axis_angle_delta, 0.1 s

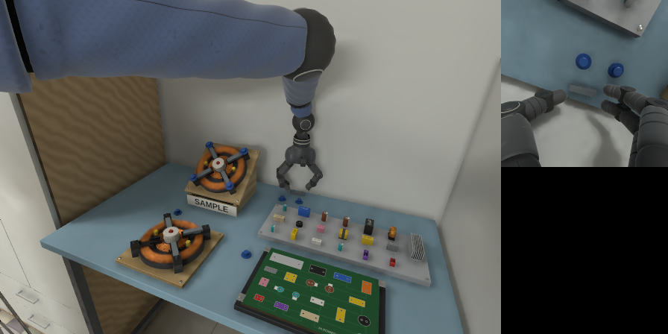R 997 -336 38, 5 1 -100, -46 89 -1, 59, tips 0 -41 167, 15 40 168, -15 40 168. Base. Camera 87 -697 583, 76 48 -44, 54 -84 1

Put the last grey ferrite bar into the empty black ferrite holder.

position: -0.1 0.0 0.0; gripper: 5.8; thumb: 0.0 0.0 0.0; index: 0.0 0.0 0.0; middle: 0.0 0.0 0.0
base: 0.0 0.0 0.0
